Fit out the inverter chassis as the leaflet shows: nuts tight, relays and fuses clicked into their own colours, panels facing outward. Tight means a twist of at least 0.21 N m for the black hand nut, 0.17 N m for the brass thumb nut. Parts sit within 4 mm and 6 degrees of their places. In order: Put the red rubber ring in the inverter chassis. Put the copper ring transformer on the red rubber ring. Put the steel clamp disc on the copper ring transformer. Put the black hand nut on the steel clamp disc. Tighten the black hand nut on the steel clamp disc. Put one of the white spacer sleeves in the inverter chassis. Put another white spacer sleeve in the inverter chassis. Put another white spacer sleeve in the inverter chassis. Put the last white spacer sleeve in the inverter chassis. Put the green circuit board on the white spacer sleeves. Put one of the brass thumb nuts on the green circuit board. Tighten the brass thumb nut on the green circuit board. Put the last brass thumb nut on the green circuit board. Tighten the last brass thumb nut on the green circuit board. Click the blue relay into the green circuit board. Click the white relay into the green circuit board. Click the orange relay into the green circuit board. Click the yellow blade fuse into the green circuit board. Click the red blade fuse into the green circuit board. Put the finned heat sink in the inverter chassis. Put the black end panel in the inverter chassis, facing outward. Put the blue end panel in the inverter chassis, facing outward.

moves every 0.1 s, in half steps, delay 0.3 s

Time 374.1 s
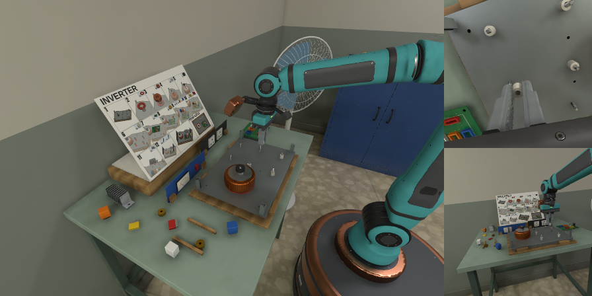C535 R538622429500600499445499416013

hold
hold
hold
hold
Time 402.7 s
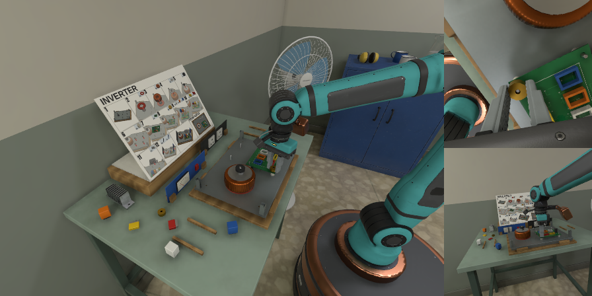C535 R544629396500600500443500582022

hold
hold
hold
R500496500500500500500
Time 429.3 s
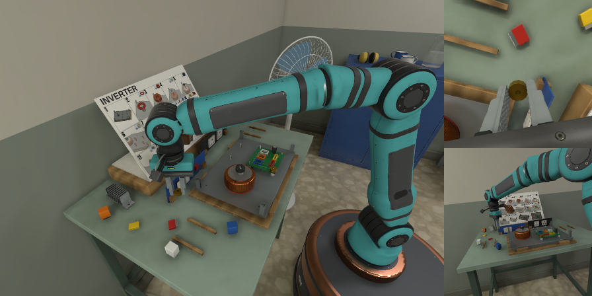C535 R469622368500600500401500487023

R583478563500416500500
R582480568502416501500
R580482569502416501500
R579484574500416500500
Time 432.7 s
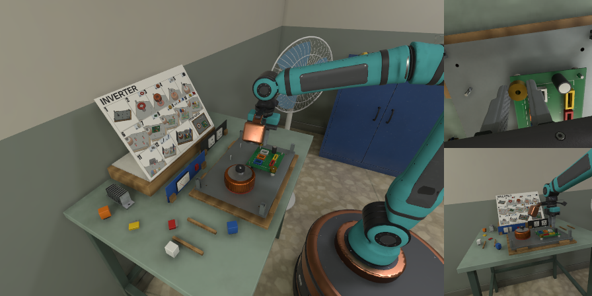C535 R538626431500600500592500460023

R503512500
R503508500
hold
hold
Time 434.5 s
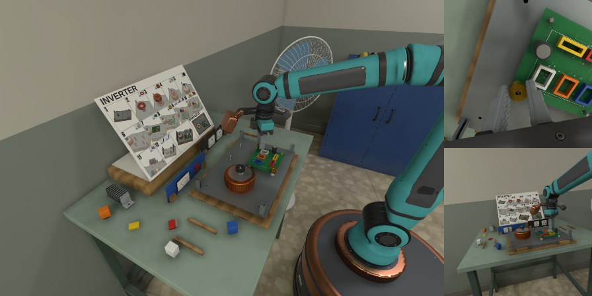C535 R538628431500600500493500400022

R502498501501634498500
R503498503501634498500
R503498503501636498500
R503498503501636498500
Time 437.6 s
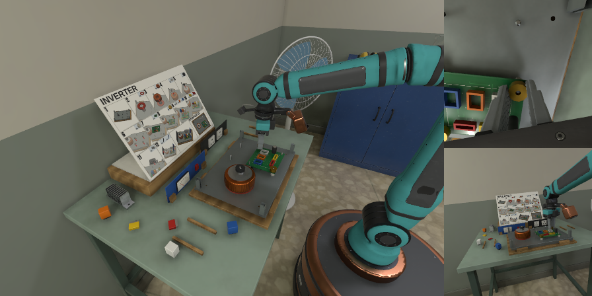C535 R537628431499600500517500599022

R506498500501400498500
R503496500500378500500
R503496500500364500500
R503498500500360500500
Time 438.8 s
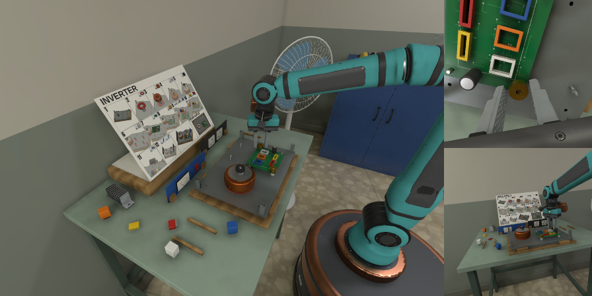C535 R538628431501600500402501482031

R503498500499360502500
R503496500499360502500
R502496501499358502500
R500498500499358502500
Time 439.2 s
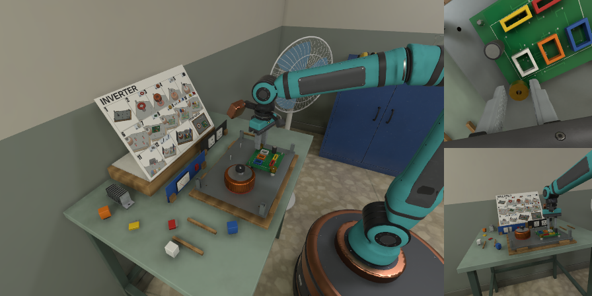C535 R538628431501600500446500416031

R501498498500358500500
R501498498500358500500
R503498500500358500500
R503498500500358500500
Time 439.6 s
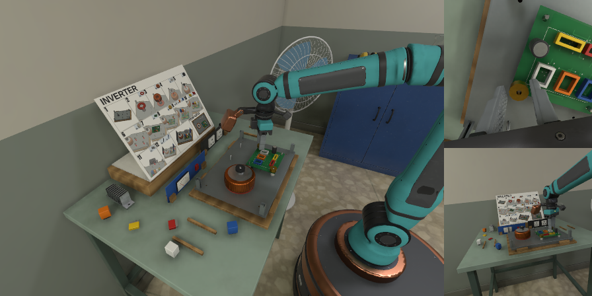C535 R538628431500600500525500403031

R503498500500360500500
R503498500498360499500
R501498498498360499500
R500498500498360499500
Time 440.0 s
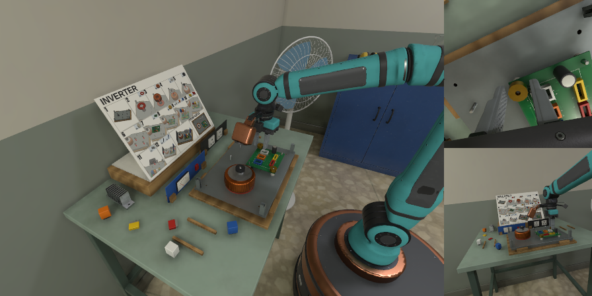C535 R538628431500600501588501453031

R501498498500374500500
R503496500500394500500
R503496500500430500500
R501496498500468500484
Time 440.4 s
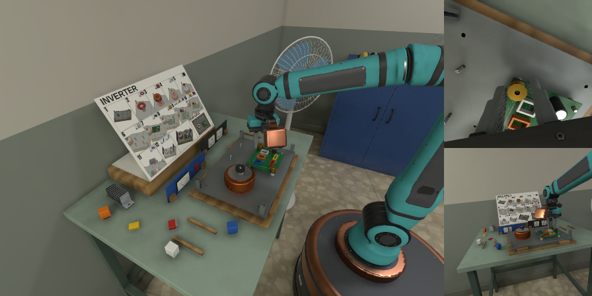C535 R538628431500600500595500531031

R501498498500518500500
R501498498500560500500
R503498500500598500500
R503498500500624500500
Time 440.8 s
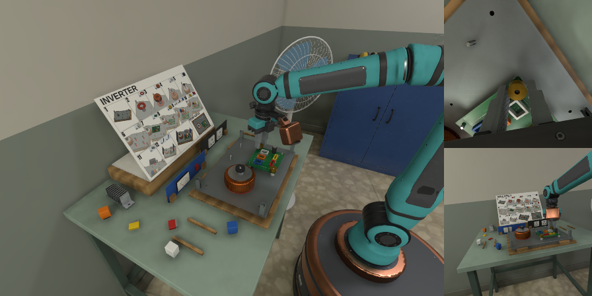C535 R537628431500600500583500555023

R503498500500638500500
R503498500500642500504
R503498500500642500500
R503498500500640500500
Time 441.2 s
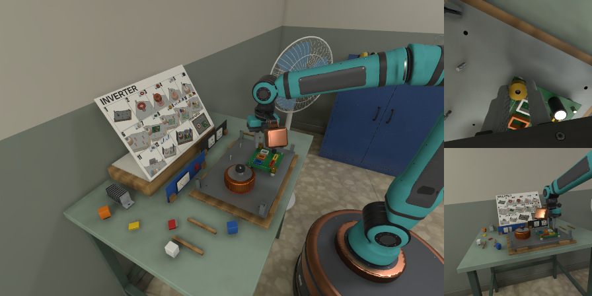C535 R537628431500600500600500495022

R503498500500640500500
R503498500500642500500
R503498500500642500500
R503498500500642500500
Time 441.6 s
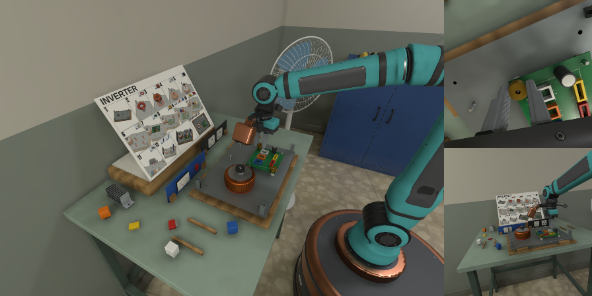C535 R537628431500600500564500423022

R503498500500642500500
R503498500500642500500
R503498500500642500500
R503498500500642500500
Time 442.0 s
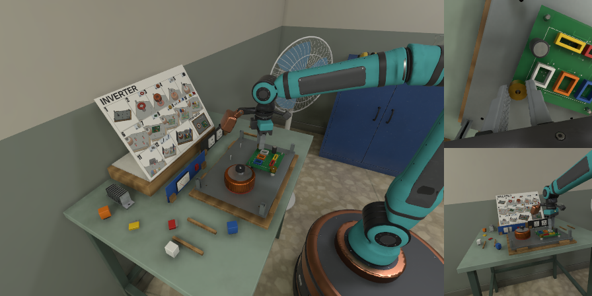C535 R537628431500600500487500401022

R503496500500640500500
R503496500500640500500
R503496500500642500500
R503496500500642500500
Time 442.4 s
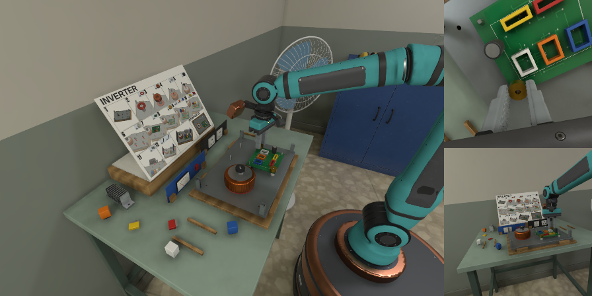C535 R537628431500600500418500442022

R503496500501642498500
R503496500501642498500
R503496500500642500500
R503496500500642500500
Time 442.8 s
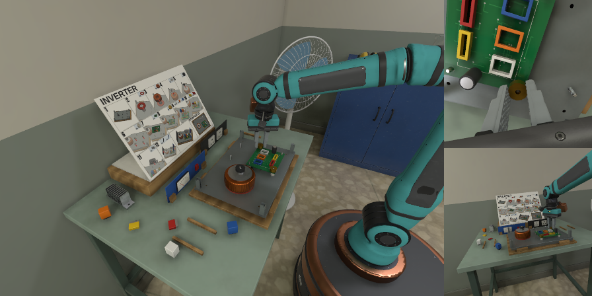C535 R537628431500600500402500521022

R503496500500640500500
R503496500498638499500
R503496500498626499500
R503496500498608499500
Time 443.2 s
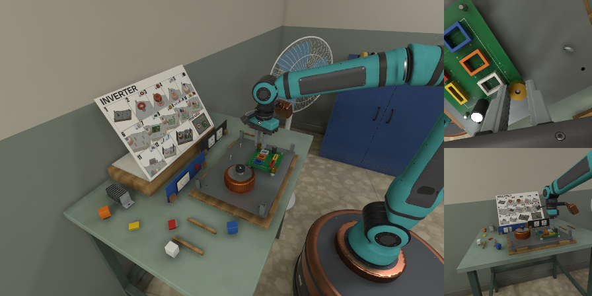C535 R537628431500600500449500586022

R503496500500570500500
R503496500500536500500
hold
hold
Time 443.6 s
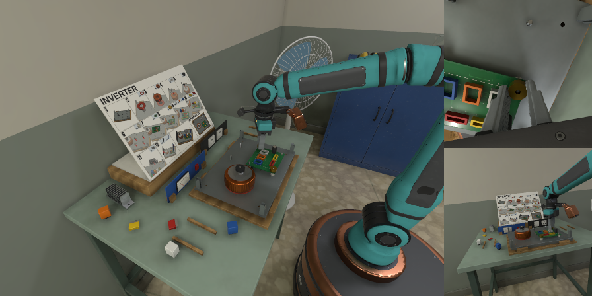C535 R537628431500600500511500599022

hold
hold
R503496500500470500514
R503496500500436500509
R503496500500400500500
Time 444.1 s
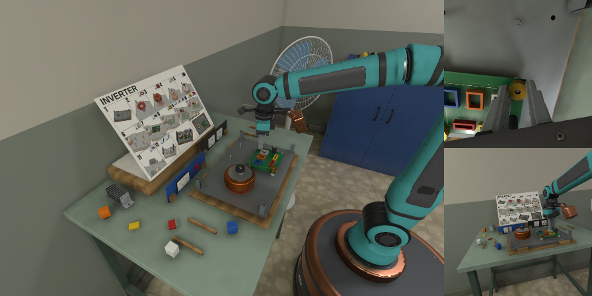C535 R537628431500600500516500599022

R503496500500378500500
R503496500500364500500
R503496500500360500500
R503498500500358500500
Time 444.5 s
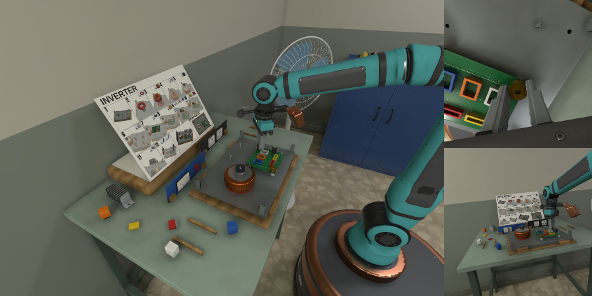C535 R537628431500600500470500595022

R503498500500358500500
R503498500502358501500
R503498500502358501500
R503498500502358501500
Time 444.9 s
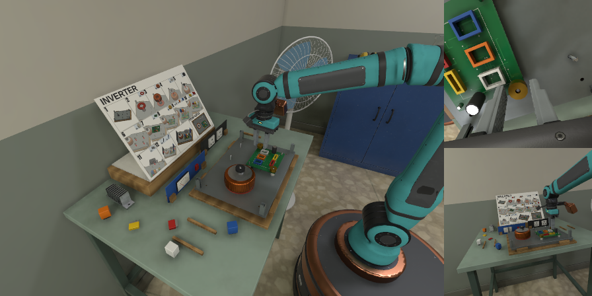C535 R538628431500600499410501543031

R501498498500358500500
R501498498500360500500
R501498498499360502500
R503498500499358502500
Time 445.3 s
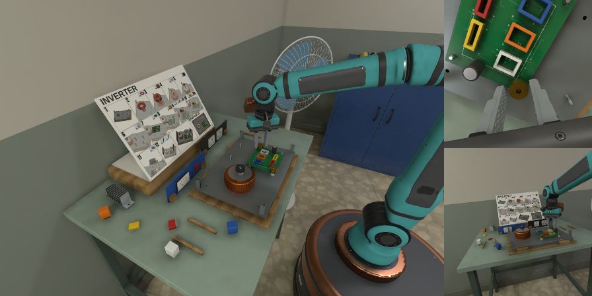C535 R538628431501600500407501462031

R503498500499358502500
R503498500499358502500
R503496500499360502500
R503496500500360500500
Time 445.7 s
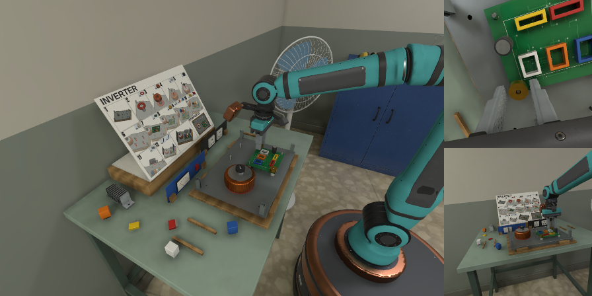C535 R538628431501600500465500406031

R502498501500358500500
R500498500500358500500
R500498500500358500500
R501498498500358500500
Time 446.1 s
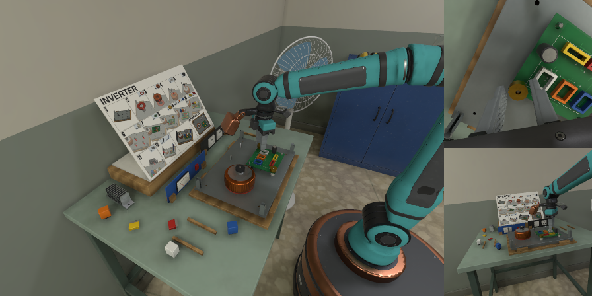C535 R538628431500600501544500410031

R503498500498358499500
R503498500498358499500
R503498500498362499500
R501498498500374500500
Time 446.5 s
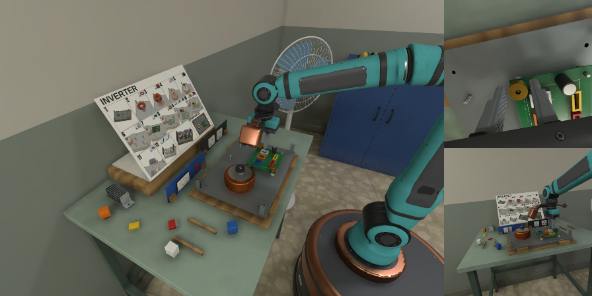C535 R538628431500600501596501472031

R501498498500394500500
R501496498500430500500
R503496500500470500484
R503498500500520500500
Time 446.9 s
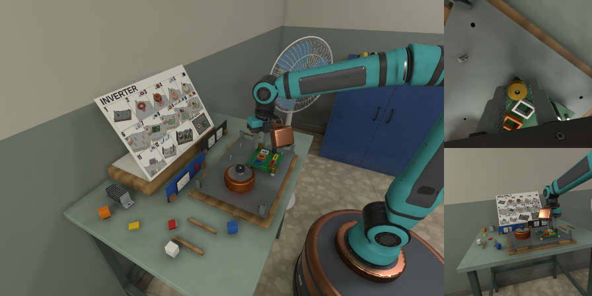C535 R538628431499600500589501545031

R503498500501560498500
R503498500500598500500
R503498500500622500500
R503498500500636500500
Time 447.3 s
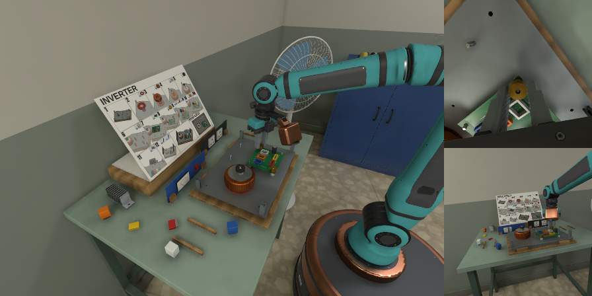C535 R537628431500600500588500547024

R503498500500640500500
R503498500500642500500
R503498500500642500500
R503498500500642500500
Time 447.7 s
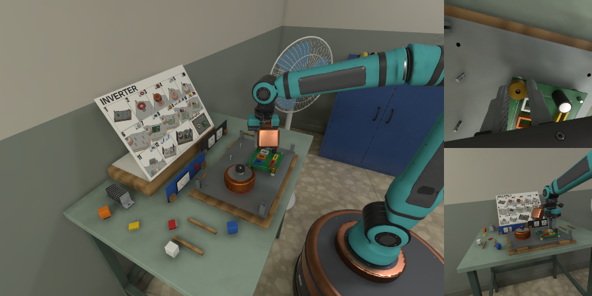C535 R537628431500600500597500475024

R503498500500642500500
R503498500500642500500
R503498500500642500500
R503498500500642500500
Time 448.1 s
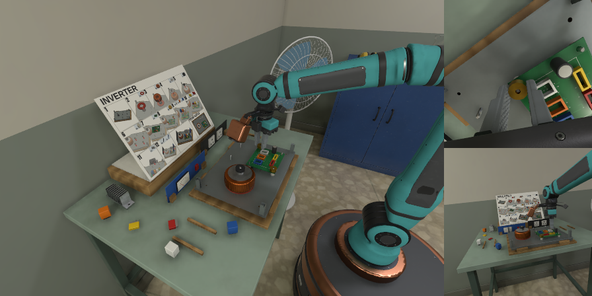C535 R537628431500600500547500412024

R503498500500642500500
R503498500500642500500
R503498500501642498500
R503498500501642498500
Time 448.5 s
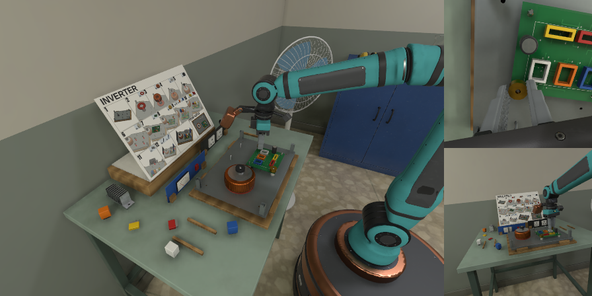C535 R537628431500600500467500406024

R503496500501640498500
R503496500501640498500
R503496500501640498500
R503496500501642498500
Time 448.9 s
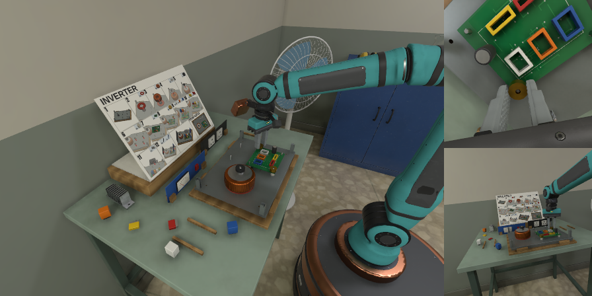C535 R537628431500600500408500460024

R503496500501642498500
R503496500498642499500
R503496500498642499500
R503496500498642499500
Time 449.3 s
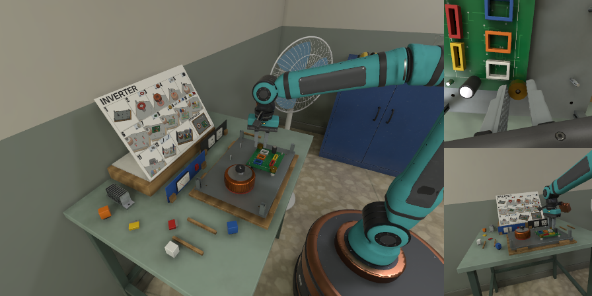C535 R537628431500600500408500540024

R503496500498638499500
R503496500498626499500
R503496500498606499500
R503496500498570499500
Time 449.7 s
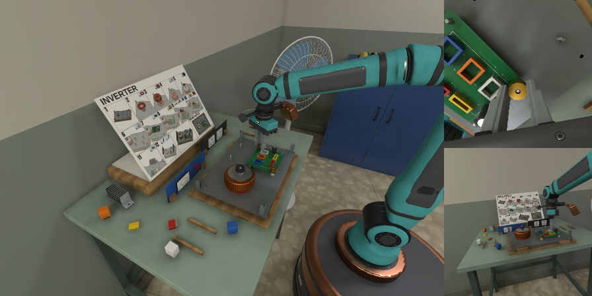C535 R537628431500600500467500594024

hold
R503496500500512500500
hold
hold
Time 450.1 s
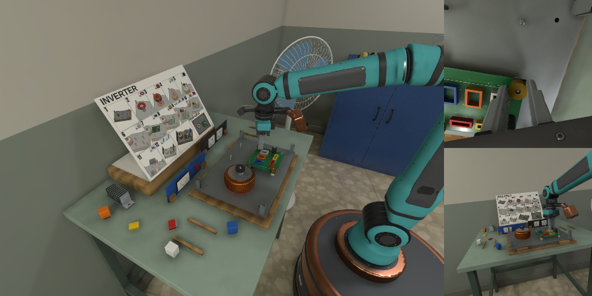C535 R537628431500600500514500599024

hold
R503496500500470500515
R503496500500436500507
R503496500500400500500
R503498500500378500500
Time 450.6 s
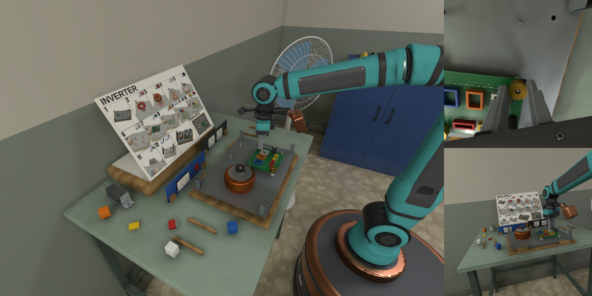C535 R537628431500600500515500599025

R503498500500364500500
R503498500500360500500
R501498498500358500500
R501498498502358501500
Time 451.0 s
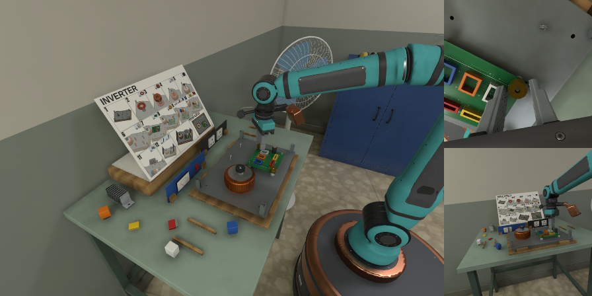C535 R538628431500600500460500592031

R501498498502358501500
R503498500500358503500
R503498500500360500500
R503498500500360500500
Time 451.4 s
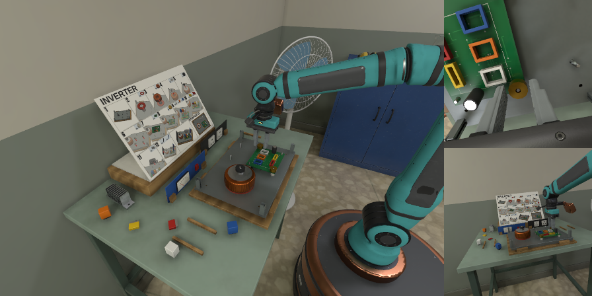C535 R537628431501600500405501532031

R503498500500360500500
R503498500499358502500
R503498500499358502500
R501498498499358502500
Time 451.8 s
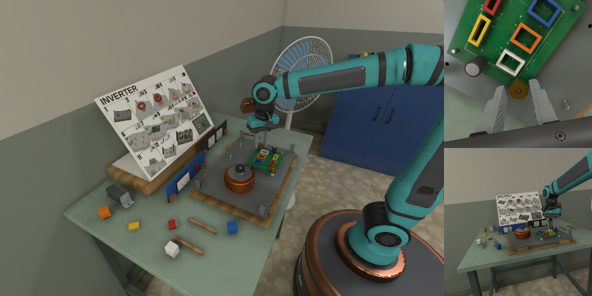C535 R538628431501600500412501453031

R501496498499358502500
R500496500499358502500
R502496501500358500500
R502498501500360500500
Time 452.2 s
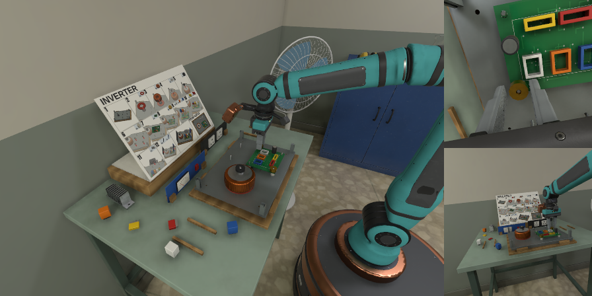C535 R538628431500600500475500403031

R503498500500360500500
R503498500500360500500
R503498500500358500500
R501498498498358499500
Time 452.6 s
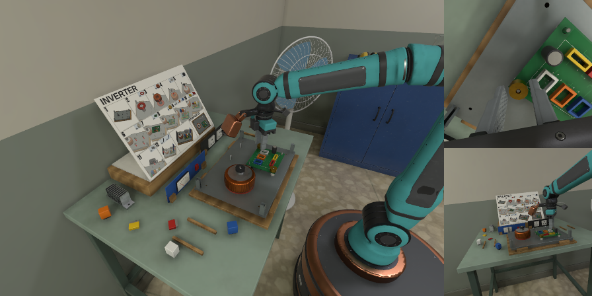C535 R537628431500600501554500416031

R501498498498358499500
R501498498498362499500
R503498500500374500500
R503498500500394500500
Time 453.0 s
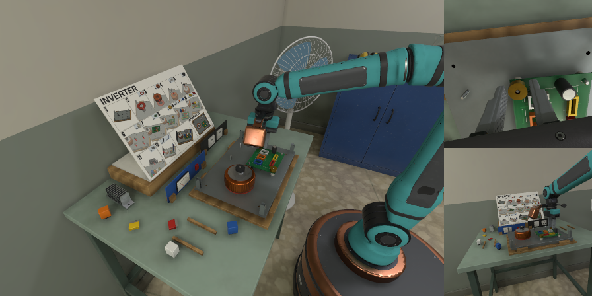C535 R538628431500600500598500482031

R503498500500430500500
R501498498500470500485
R501498498501518498500
R503498500501560498500
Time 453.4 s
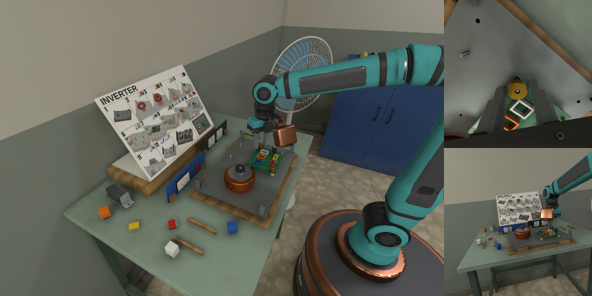C535 R538628431499600500586501551031

R503498500500598500500
R503498500500622500500
R503498500500636500500
R503498500500642500500
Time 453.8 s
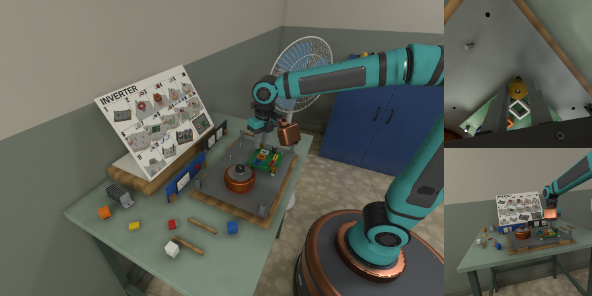C535 R537628431500600500591500541024

R503496500500644500500
R504496501500644500500
R504496501500642500500
R504496501500642500500
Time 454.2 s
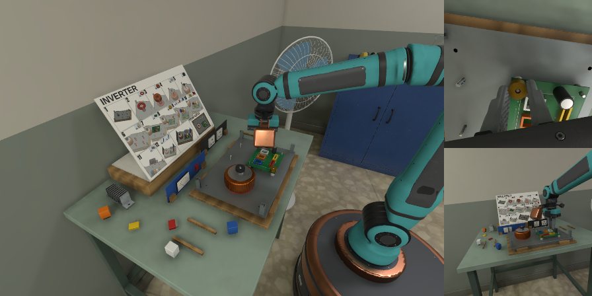C535 R537628431500600500594500466024

R504496501502642501500
R504496501502644501500
R503496500503644500500
R503496500501642498500
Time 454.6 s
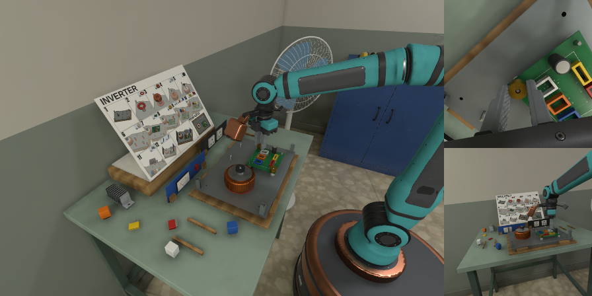C535 R537628431500600499539499408024

R502496501501642498500
R502496501500642500504
R502496501502642501500
R502496501503642500500
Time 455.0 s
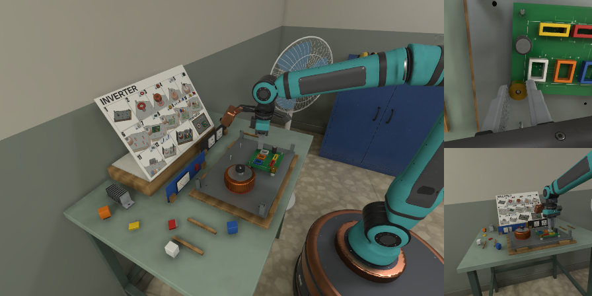C535 R538628431500600500458500409023

R502496501501640498500
R503496503501642498500
R503496503501642498500
R503496503501642498500
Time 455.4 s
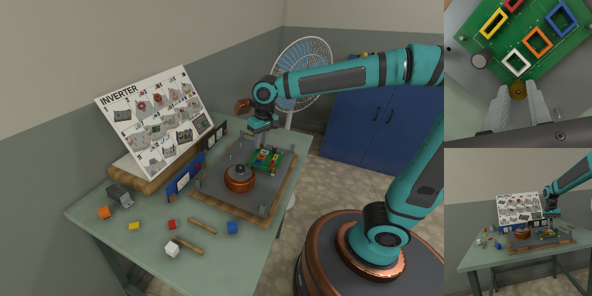C535 R537628431500600499405500470022

R504496501501640498500
R504496501501640498500
R504496501500642497500
R504496501498640499500
